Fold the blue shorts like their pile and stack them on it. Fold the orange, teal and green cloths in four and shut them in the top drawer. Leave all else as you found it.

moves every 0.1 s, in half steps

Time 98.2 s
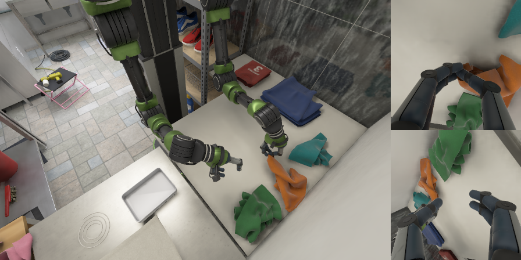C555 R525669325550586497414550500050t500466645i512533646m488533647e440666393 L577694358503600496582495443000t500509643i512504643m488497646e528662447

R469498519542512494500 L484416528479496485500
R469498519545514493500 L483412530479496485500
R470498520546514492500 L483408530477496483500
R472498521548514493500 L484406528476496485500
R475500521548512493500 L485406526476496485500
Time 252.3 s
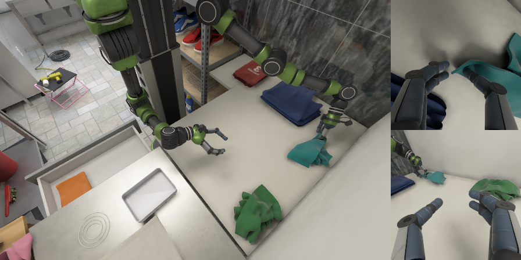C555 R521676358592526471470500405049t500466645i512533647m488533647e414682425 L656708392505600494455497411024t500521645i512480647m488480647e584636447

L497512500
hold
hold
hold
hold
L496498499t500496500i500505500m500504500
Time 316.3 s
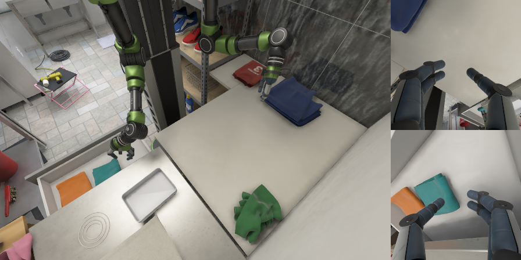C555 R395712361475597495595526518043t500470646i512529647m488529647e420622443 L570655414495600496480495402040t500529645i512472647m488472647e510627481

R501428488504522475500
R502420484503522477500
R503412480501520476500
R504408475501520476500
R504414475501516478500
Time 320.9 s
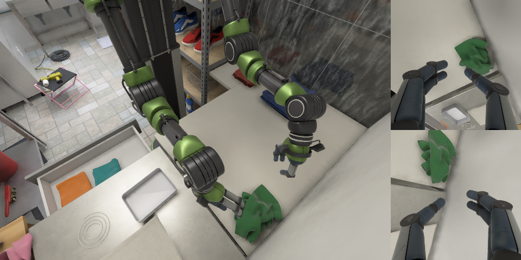C555 R520650286560575472568433470040t500471646i512528647m488528647e451611369 L568653323500600501501501400032t500525646i512476647m488476647e535601421

hold
R507496500501500498500
hold
L499498504498500499500
hold
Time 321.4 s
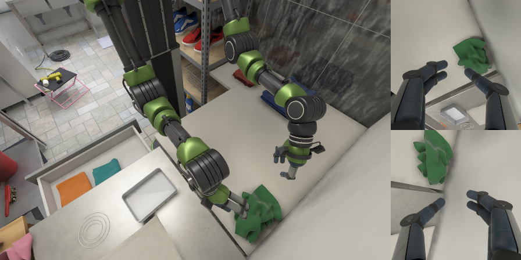C555 R522650285561574473568433470040t500471646i512528647m488528647e453609367 L567653322500600500501500400032t500525646i512476647m488476647e535600420

hold
hold
R500498503
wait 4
R499500502 L499500504
R499510502e504508495 L499508504e502508497
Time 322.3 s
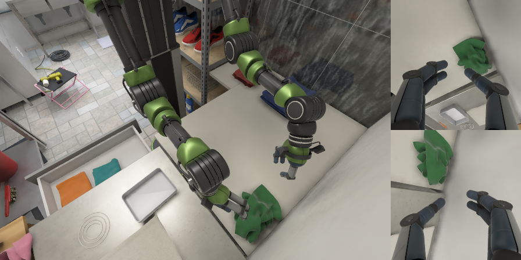C555 R522650285561574473568433470040t500471646i512528647m488528647e453609367 L567653322500600500501500400032t500525646i512476647m488476647e535600420

R499522502e504522495 L499522504e502520497
R499538504e502538497 L500538503e504536495
R500552503e502548497 L500552503e504546495
R500566503e502554497 L500566503e504552495
R500568503e502556497 L500568503e502554497
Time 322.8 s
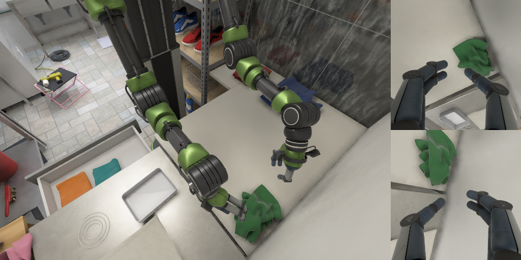C555 R522658285561574473568433470040t500471646i512528647m488528647e453616367 L568661322500600500501500400032t500525646i512476647m488476647e535607420

R500564503e502556497 L500564503e502554497
R499558504e502556497 L499558504e502554497
R498556503e502554497 L499556504e502554497
R498552503e502554497 L499554504e504552495
R499552502e504554495 L500554503e504552495
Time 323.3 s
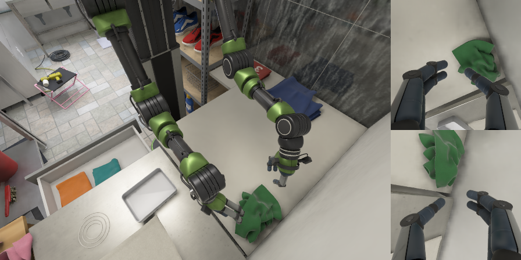C555 R522670285561574473568433470040t500471646i512528647m488528647e453628367 L568673322500600500501500400032t500525646i512476647m488476647e535619420

R500556503e504554495 L499556502e504552495
R500556503e504554495 L499556502e504552495
R500554503e502554497 L499554502e502552497
R500552503e502554497 L499554504e502552497
R499554502e502554497 L499554504e502552497
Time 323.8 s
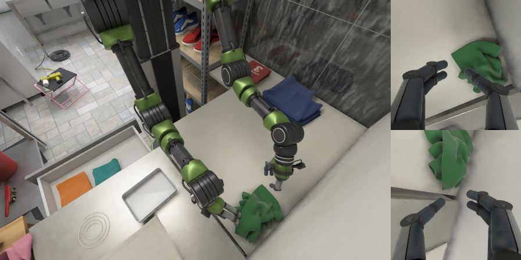C555 R522681285561574473568433470040t500471646i512528647m488528647e453639367 L568684322500600500501500400032t500525646i512476647m488476647e535630420

R499554502e502554497 L499554504e502552497
R499552502e504554495 L500550503e504552495
R500542503e504552495 L500542503e504552495
R500526503e504538495 L500528503e504536495
hold
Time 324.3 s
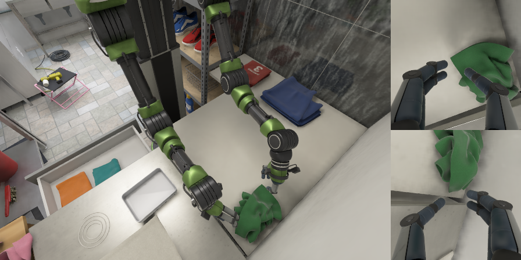C555 R522691285561574473568433470040t500471646i512528647m488528647e453650367 L568694322500600500501500400032t500525646i512476647m488476647e535641420

L499502502
hold
hold
R502508504500506500500 L498506499500502500500t500497499i500502499m500502499
R508514503500510500500 L498512493499504502500t500493498i500505499m500505499
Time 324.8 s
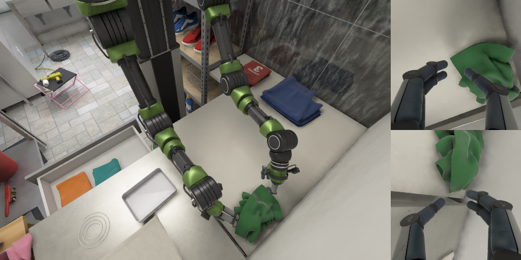C555 R523692285561574472568433469040t500471646i512528647m488528647e453651367 L568695322500600500500500400031t500525646i512477647m488476647e535642420

R513524503502518501500 L498522486499508502500t500497499i500502499m500502499
R518528503500524503500 L496528482499510502500t500493498i500505499m500505499
R520530503500528503500 L496532482500514500500t500502501i500499501m500499501
R520532503500530503500 L496532482500514500500m500499501
R520530500502528501500 L497530488500514500500
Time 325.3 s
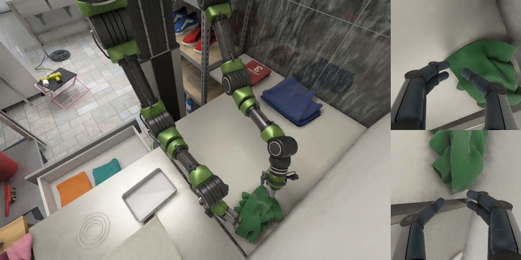C555 R526697285555575464563434459040t500471646i512528647m488528647e456651368 L567700318500600500493500400024t500520645i512479646m488479646e536638416

R518528499502526501500 L498528493498512499500
R518524499500518500500 L498528499
R517522498 L499528502
R515520497 L499526502499502502500
R514518495 L498524503
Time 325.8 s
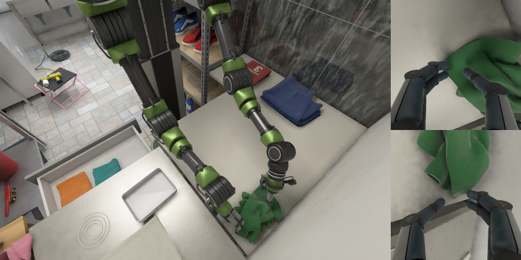C555 R529703284550576458558435451040t500471646i512528647m488528647e458649368 L567706317500600500488500401026t500522645i512479647m488479647e537635414

R510516497 L500520503
R508512499 L499516504500500500500
hold
hold
hold
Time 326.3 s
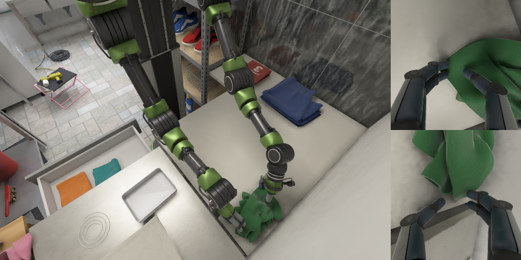C555 R531705283550576458558435451040t500471646i512528647m488528647e460648367 L567709316500600500488500401026t500522645i512479647m488479647e538633413

Lt500501500
hold
hold
R499498502
hold
Lt500501501
Li500499500
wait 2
R504496505 Lm500499500
R507496508500498500500
R513494510500494500500
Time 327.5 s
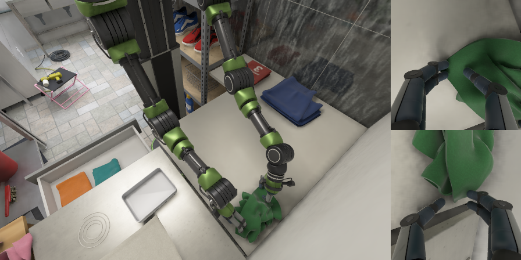C555 R531705283550576458558435452040t500471646i512528647m488528647e460648367 L567709317500600500488500401027t500523646i512479646m488479646e538633413

R515494509500490500500
R515494509500488500500 Lm500499501
R515496507500488500500
R515496504500490500500 Lt500500499
R514496501500490500500
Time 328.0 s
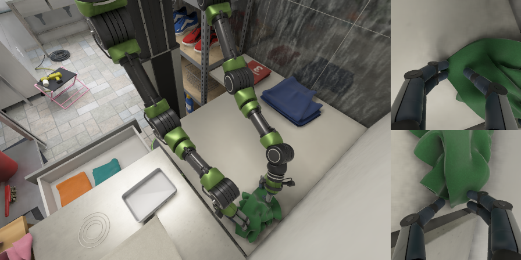C555 R535704284553576462561435456040t500471646i512528647m488528647e461647366 L567709317500600500488500401027t500523645i512479646m488479647e538633413

R517496498500492500500
R516498495500492500500 Lm500499500
R516498492500492500500
R516498489
R514496488
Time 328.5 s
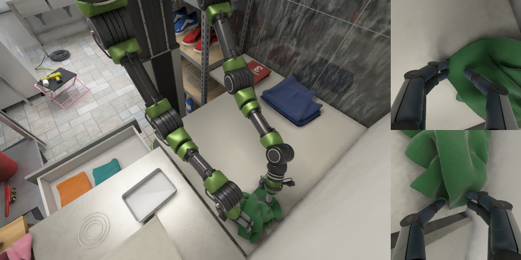C555 R538704283555576465564435459040t500471646i512528647m488528647e464643363 L567709317500600500488500401027t500523645i512479646m488479647e538633413

R514496488500498500500 Lt500500501i500498500
R514496488
R514496488
R510498490
R508498493
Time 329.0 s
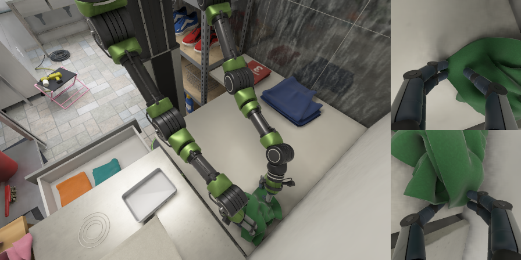C555 R541704280555576465564435459040t500471646i512528647m488528647e467639360 L567709316500600500488500401027t500523646i512478646m488478647e538633413

R505498496
Li500500501
hold
hold
R498498503
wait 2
R497498500
R496498499
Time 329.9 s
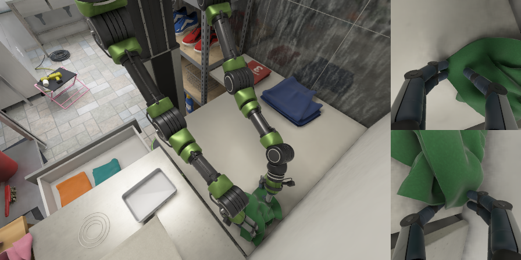C555 R541704279555576465564435459040t500471646i512528647m488528647e467637359 L567709317500600500488500401027t500523646i512478647m488478647e538633413

R494498495
R490500493
R489500491
R489500491 Lt500500499
R489500494
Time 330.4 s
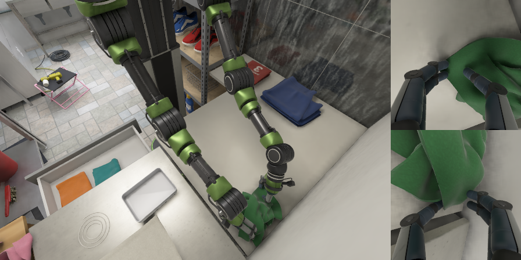C555 R540704278555576465564435459040t500471646i512528647m488528647e467637357 L567709316500600500488500401027t500523646i512478647m488478647e538633413

R491498495
hold
R497498500 Li500500499
hold
Lt500500501
hold
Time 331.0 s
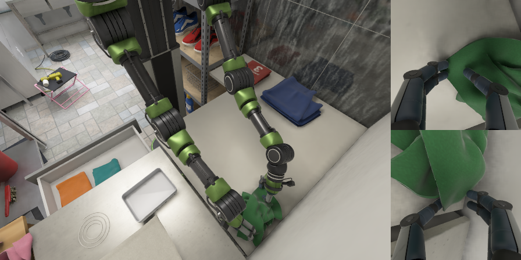C555 R539705277555576465564435459040t500471646i512528647m488528647e467636357 L567709317500600500488500401027t500523646i512478646m488479647e538633413

Lt500499500i500501500m500502500
Lt500495499i500504500m500505499
Lt500494498i500505499m500506499
R499496504 Lt500496499i500504500m500504499
hold
Lt500501500
Lt500501501i500500501
Lm500500501
Lt500501501i500499500m500499501
Lm500500501
hold
Rt500505500i500495500m500495500 L498500503t500495498i500504499m500504499
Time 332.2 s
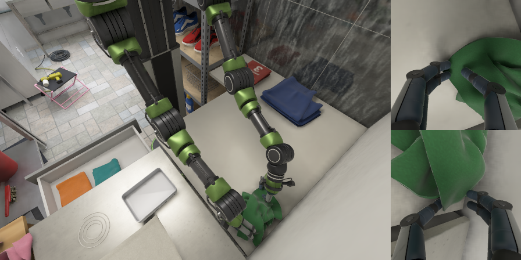C555 R539704277555576465564435459040t500471646i512528647m488528647e467636357 L567709317500600500488500401019t500519645i512482646m488483646e538633413

L498504503t500486495i500511497m500511496
Rt500505500i500495500m500495500 L498506503t500479490i500517494m500517493
R500498503t500505500i500495500m500495500 Lt500480490i500517493m500516493
Rt500505500i500495500m500495500 Lt500486493i500512495m500512495
Rt500505500i500495500m500495500 Lt500491497i500509497
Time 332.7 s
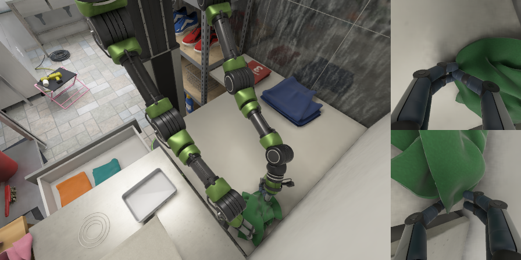C555 R539705277555576465564435459024t500479646i512521647m488520647e467636357 L567710316500600500488500401000t500502638i512496642m488496642e538633412

R499496504t500505500i500495500m500495500 Lm500509497
Rt500505500i500495500m500495500 Lt500491496i500509497m500510496
R499498504t500505500i500495500m500495500 Lt500490495i500510496m500511496
Rt500505500i500495500m500495500
Rt500505500i500495500m500495500 Lt500489495m500512496
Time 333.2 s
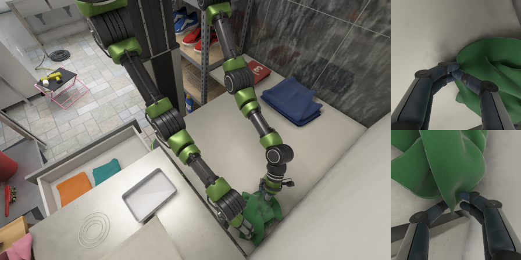C555 R539705277555576465564435459010t500486646i512514647m488514647e467636357 L567710316500600500488500401000t500502639i512497643m488496643e538633412

R500498503t500505500i500495500m500495500 Li500510495m500512495
Rt500505500i500495500m500495500 Li500511495
Rt500505500i500495500m500495500 Lt500488494m500513494
Rt500505500i500495500m500495500
Rt500505500i500495500m500495500
Rt500506500i500494500m500494500 Lt500487493i500512495
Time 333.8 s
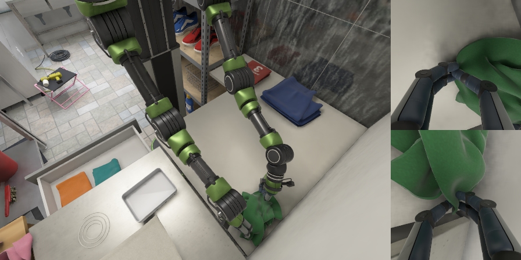C555 R539705277555576465564435459000t500492647i512508648m488508648e467636357 L567710316500600500488500401000t500501640i512497643m488496644e538633412

Rt500502499i500493499m500493499 L499500504
Rt500505498i500496498m500496498 Li500512494m500514493
Rt500515493i500488495m500488495 Li500512494
Rt500525487i500482491m500482491
Rt500530482i500477487m500477487
Ri500478488m500477488
hold
Rt500527483
L499498504t500490494i500509495m500511495
L499492504t500503500i500497499m500498499
L499486504t500519504i500484502m500484502
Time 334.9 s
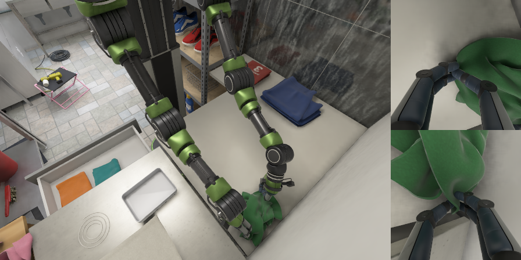C555 R539705277555576465564435459000t500494646i512505647m488506647e467636357 L567710317500600500488500401000t500502640i512497644m488496644e538633413

R499496504 L499482504t500522505i500483503m500480503
R499496504 L499480504t500523505i500481503m500481503
L498482503t500512502
L498486503
Lt500501500m500498500
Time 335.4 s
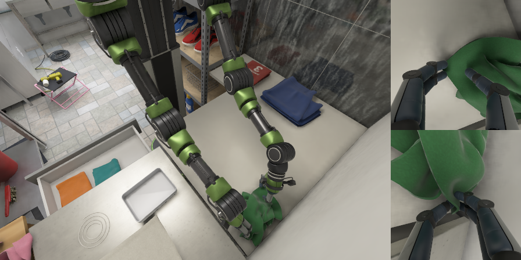C555 R539704277555576465564435459000t500494646i512505647m488506647e467636357 L567707317500600500488500401033t500526646i512476647m488476647e537634414

hold
hold
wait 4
L497498500500502500500t500502500i500498500m500498500
L495500496500504500500
L492500491500506500500
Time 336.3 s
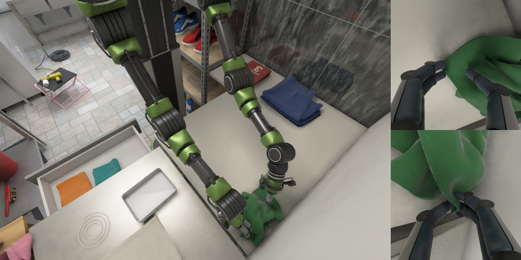C555 R539704277555576465564435459000t500494646i512505647m488506647e467636357 L566707316500600500487500401037t500528646i512473647m488474647e537634413

L491502488500508500500
L493504492498508499500
L495508496
L496508502
L498510503500502500500
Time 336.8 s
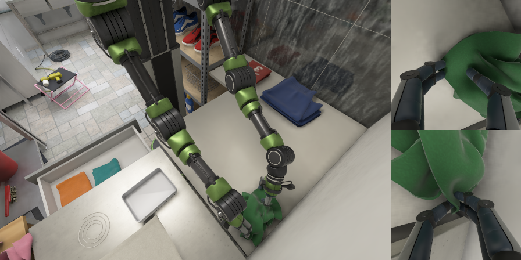C555 R539704277555576465564435459000t500494646i512505647m488506647e467636357 L566708314500600500483500402038t500528646i512473647m488473647e538630410

L499510504
L499510504
hold
hold
Li500501500
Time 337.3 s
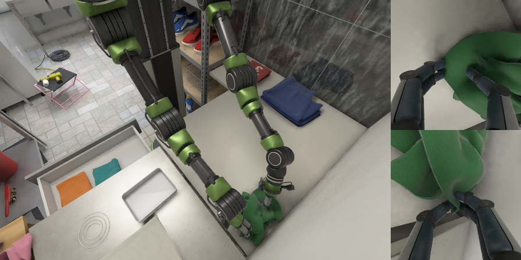C555 R539704277555576465564435459000t500494646i512505647m488506647e467636357 L566709314500600500482500402038t500528645i512472647m488473647e539627408

hold
hold
L498506509t500495500i500505500m500505500
hold
L499508512
Lt500495500i500505500m500505500
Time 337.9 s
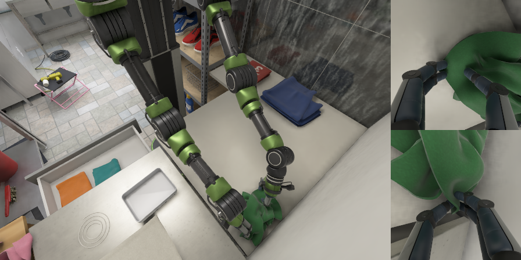C555 R539704277555576465564435459000t500494646i512505647m488506647e467636357 L566709314500600500482500402030t500524645i512476646m488476646e539627408

L499506512t500495500m500505500
L499506512i500504500
L499506512t500495500i500504500m500504500
L499506512t500495500i500504500m500504500
L500506513i500504500m500504500
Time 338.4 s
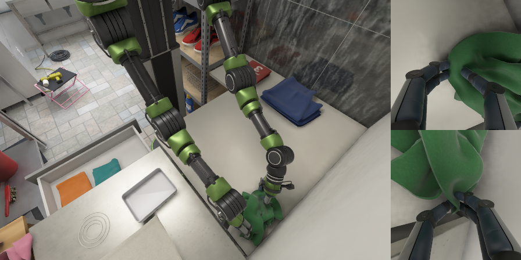C555 R539704277555576465564435459000t500494646i512505647m488506647e467636357 L566709314500600499482499402018t500517645i512482646m488482646e538629410

Lt500495500i500504500m500504500
L499506514t500495500i500504500m500504500
hold
Lt500495500i500504500m500504500
Lt500495500
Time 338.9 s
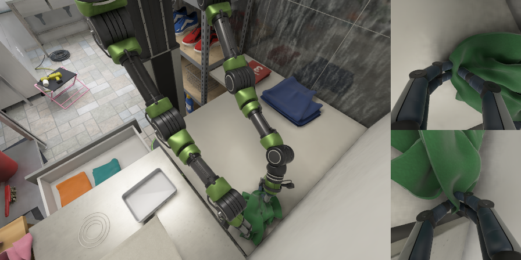C555 R539704277555576465564435459000t500494646i512505647m488506647e467636357 L566709315500600499482499402008t500512645i512487646m488487646e538631411

Li500503501m500503501
Lt500495500i500503501m500503501
Lt500495500i500504500m500504500
Lt500495500i500505500m500505500
Lt500495500i500505500m500505500
Lt500500499i500505500m500505500
Lt500500499i500502499m500506499
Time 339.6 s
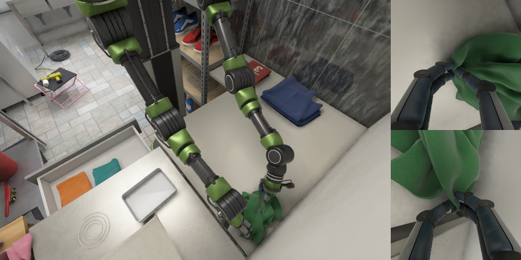C555 R539704277555576465564435459000t500494646i512505647m488506647e467636357 L566709316500600499482500402000t500508646i512491647m488492647e538631411

Lm500507499
hold
Lt500493497i500506498m500506498
R499490502e502486497 L498500506t500484492i500513495m500512494e502486497
R499478502e502474497 L498488506t500476486i500520491m500519490e502474497
R499462502e502458497 L498470506t500475485i500520490m500519489e502458497
R499446504e502448497 L498450506e501448498
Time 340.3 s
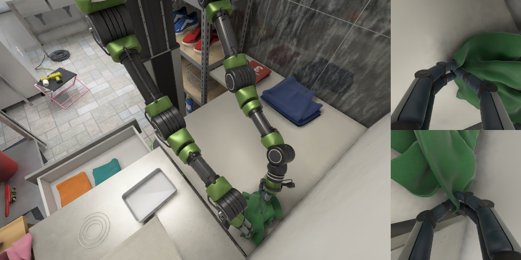C555 R539701277555576465564435459000t500494646i512505647m488506647e467634357 L566707316500600500482500402000t500507645i512492646m488495646e538629411

R498432506e501442498 L496432505e500446500
R498430506e502440497 L496428505e500442500
R499438504e504438495 L498434506e502440497
R498442503e505436494 L498440506e504438495
R499444502e505436494 L499442504e504434495
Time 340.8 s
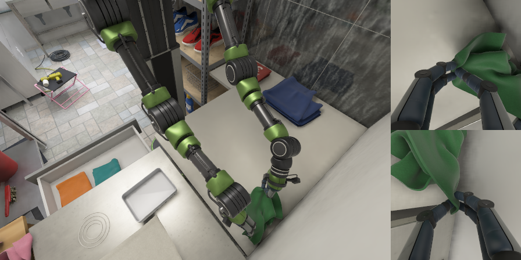C555 R539689277555576465564435459000t500494646i512505647m488506647e467624357 L566695316500600500482500402000t500507645i512492646m488495646e538620412

R499442502e504436495 L499442504e504434495
R499442504e504436495 L499444504e503432492
R499442504e504436495 L499442504e503432492
R499442504e504436495 L499442504e503434492
R498444503e505436494 L499442504e503436492
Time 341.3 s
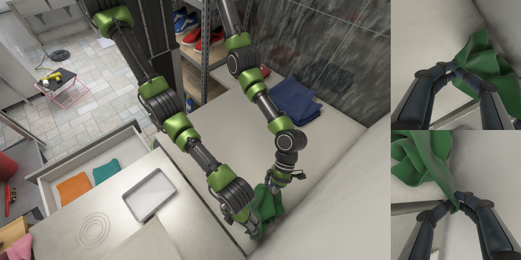C555 R539678277555576465564435459000t500494646i512505647m488506647e467613358 L566684316500600500482500402000t500507645i512492646m488495646e538609412

R498442503e504436495 L499442504e504436495
R498444503e504436495 L499442504e503434492
R499442504e504436495 L499440504e502434494
R499442504e505434494 L498442506e503434492
R499448504e505432494 L498448506e505428491
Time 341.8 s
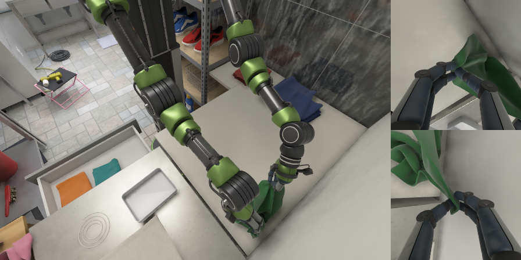C555 R539667277555576465564435459000t500494646i512505647m488506647e467602358 L566673316500600500482500402000t500507645i512492646m488495646e538598412

R499460504e506438492 L498460506e506432489
hold
hold
R499494502
hold
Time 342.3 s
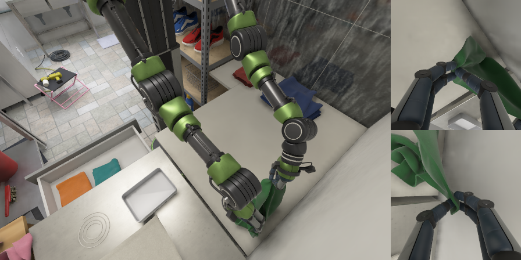C555 R539664277555576465564435459000t500494646i512505647m488506647e467595357 L566669316500600500482500402000t500507645i512492646m488495646e538590412

hold
hold
hold
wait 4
R497488508498500499500 L500480507497498500500
R495476514496498495500 L503464512494498501500
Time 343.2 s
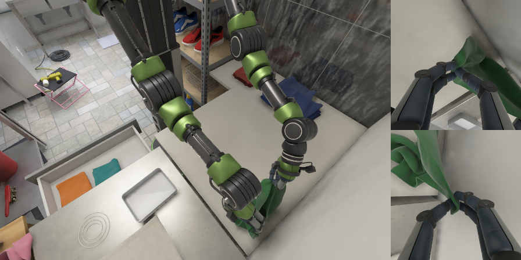C555 R539663277555576465564435459000t500494646i512505647m488506647e467596357 L566669316500600500482500402000t500507645i512492646m488495646e538591412

R490460523495498494500 L504440521490496503500
R487448530495496491500 L508422529488496503500
R485440536493496490500 L506412538485494503500
R483438542491496488500 L507412543484494505500
R482438547493494487500 L507418546484494505500
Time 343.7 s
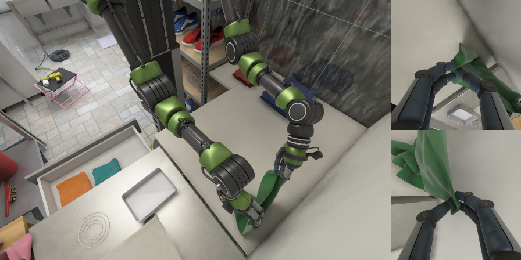C555 R537654282560571463561429463000t500494646i512505647m488506647e461605365 L567655320498600491486491401000t500507645i512493646m488495646e536603423

R481438554493494487500 L508424549485494506500
R479438560494492488500 L507428553488494506500
R479436567494492488500 L505428559488494506500
R478434574494490488500 L501430564491494505500
R476436580493490487500 L499434570491494505500m500518490
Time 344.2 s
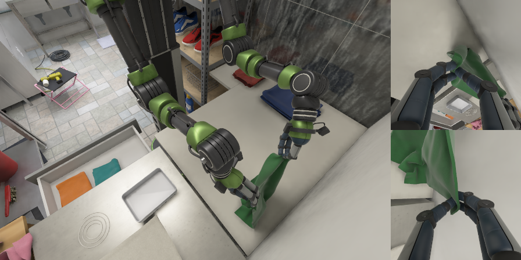C555 R534642293568564464556423470000t500494646i512505647m488506648e454614374 L568641330495598482490481402000t500507645i512493646m488495646e535611433

R474442583493490487500 L498444574491494505500
R473452585494490488500 L494454576490494507500
R473464585496490489500 L491466577490496507500
R473478585495492491500 L490478575492496507500
R473488585496492492500 L487488576495496506500
